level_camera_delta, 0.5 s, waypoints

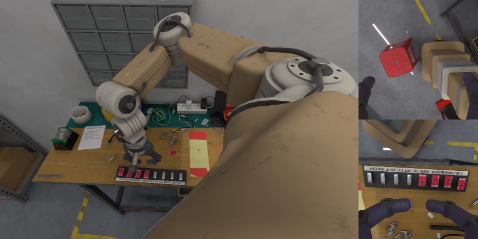R -125 555 258, 0 100 0, -100 0 5, 19, tips 0 -18 130, 0 18 131. L -378 349 -160, 0 100 0, 57 0 82, 126, tips 0 75 146, 0 -74 147. Base. Head -55 50. Camera 688, 0 77 64, 100 0 0

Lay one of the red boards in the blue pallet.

R395589513500502500499t500500500i500500500 L499500500 B500500500
